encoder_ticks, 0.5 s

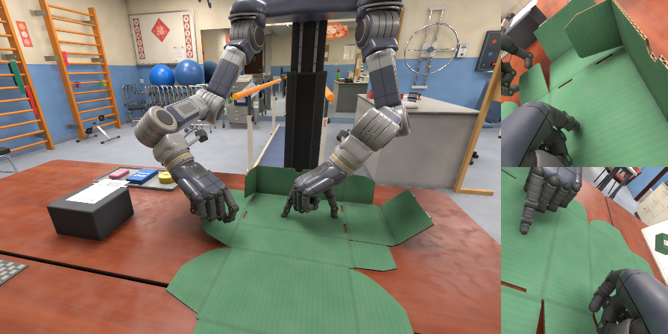R joints 22 48 -33 44 65 -74 -78, 602 -160 746, 4 9 -100, 33 94 10, 32, tips 15 14 108, 16 78 108, 6 43 74, -10 40 66, -21 39 60. L joints 16 32 -40 69 51 -75 -62, 501 40 727, 1 1 -100, -18 98 1, 73, tips 16 12 122, 14 -107 123, 6 -44 74, -10 -40 66, -22 -39 60. Torso joints 536. Base. Camera 1011 25 1052, -90 -23 -38, -24 97 -2
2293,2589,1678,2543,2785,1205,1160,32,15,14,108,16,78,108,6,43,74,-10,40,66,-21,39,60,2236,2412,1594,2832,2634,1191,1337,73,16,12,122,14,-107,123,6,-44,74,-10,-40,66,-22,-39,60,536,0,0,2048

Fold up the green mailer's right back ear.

2214,2589,1671,2590,2763,1236,1273,26,19,19,105,16,78,107,6,44,75,-10,40,66,-21,39,60,2224,2415,1585,2806,2616,1197,1347,56,18,8,123,16,-92,127,6,-44,73,-10,-40,66,-22,-39,60,535,0,0,2049
